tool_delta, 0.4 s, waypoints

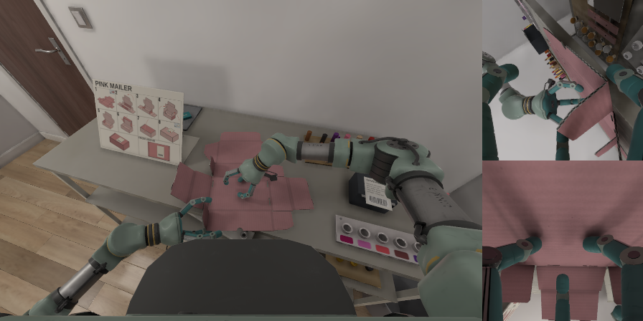R -18 590 391, -53 85 2, -43 -25 -87, 58, tips 0 -37 146, 31 18 145, -33 19 146. L -96 566 239, 91 24 33, -23 97 -8, 115, tips 0 65 147, 57 -33 147, -56 -32 147. Base. Head 0 49. Camera 616, 0 75 66, 100 0 0

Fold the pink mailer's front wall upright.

R512500515499501501531t500488502i533511501m500500500 L497463509488500499501t500500500i500500500m499499500 B500500500
